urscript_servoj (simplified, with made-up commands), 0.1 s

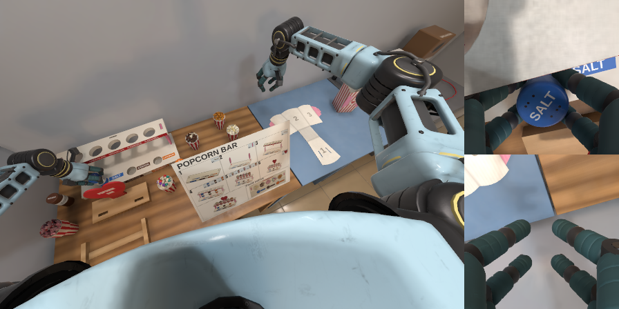R joints 86 39 -91 63 -98 72 122, 648 -289 240, 26 -1 -97, 11 99 2, 17, tips 19 -17 131, 19 17 131, -19 17 131, -19 -17 131. L joints 29 68 -48 76 75 -63 89, 458 495 64, 12 -2 -99, -5 -100 1, 15, tips 19 16 129, 19 -15 129, -19 -18 130, -19 19 131. Torso joints 804. Base. Head -13 62. Camera 117 -14 685, 46 -11 -88, -22 -97 0
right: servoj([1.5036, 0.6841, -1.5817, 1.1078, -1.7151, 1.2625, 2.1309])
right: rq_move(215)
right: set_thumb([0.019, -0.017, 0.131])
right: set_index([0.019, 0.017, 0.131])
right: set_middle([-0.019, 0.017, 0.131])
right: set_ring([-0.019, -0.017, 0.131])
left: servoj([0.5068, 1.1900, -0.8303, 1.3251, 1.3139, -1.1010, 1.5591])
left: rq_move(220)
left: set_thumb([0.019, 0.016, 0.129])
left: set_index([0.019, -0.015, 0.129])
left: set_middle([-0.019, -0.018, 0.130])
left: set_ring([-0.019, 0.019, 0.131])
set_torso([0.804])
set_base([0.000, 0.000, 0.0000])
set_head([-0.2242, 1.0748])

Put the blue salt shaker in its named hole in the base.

right: servoj([1.5032, 0.6805, -1.5816, 1.1023, -1.7146, 1.2628, 2.1289])
right: rq_move(214)
right: set_thumb([0.019, -0.017, 0.132])
left: servoj([0.5071, 1.1880, -0.8306, 1.3233, 1.3126, -1.1011, 1.5586])
left: rq_move(217)
left: set_thumb([0.019, 0.018, 0.130])
left: set_index([0.019, -0.017, 0.129])
left: set_middle([-0.019, -0.019, 0.131])
left: set_ring([-0.019, 0.020, 0.131])
set_base([0.000, 0.000, -0.0003])
